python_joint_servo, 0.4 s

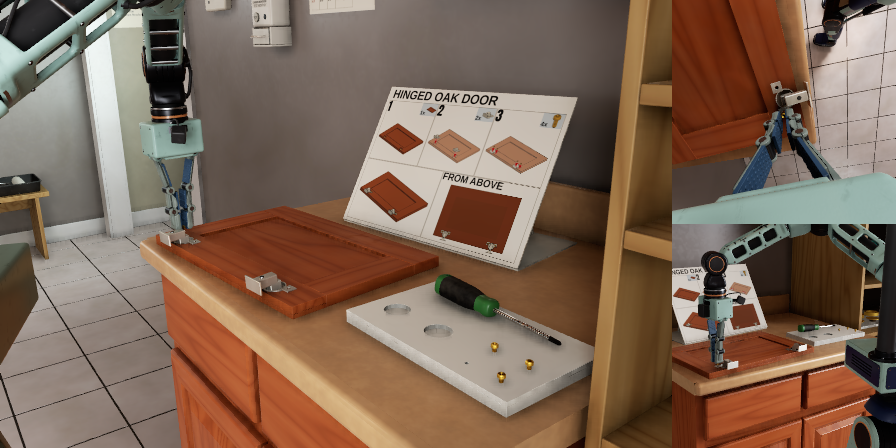R joints -33 54 52 86 -46 64 -21, 275 505 55, 1 -2 -100, -90 -43 0, 8. Torso joints 408. Base. Camera 319 -657 378, 20 93 -29, 98 -22 -3
arm.servo_j([-0.569, 0.951, 0.902, 1.494, -0.809, 1.112, -0.371])
arm.gripper.move(0.008)
torso.move(0.408)
base.move(0.000, 0.000, 0.000)

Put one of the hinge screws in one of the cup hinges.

arm.servo_j([-0.575, 0.957, 0.896, 1.497, -0.814, 1.103, -0.365])
arm.gripper.move(0.000)
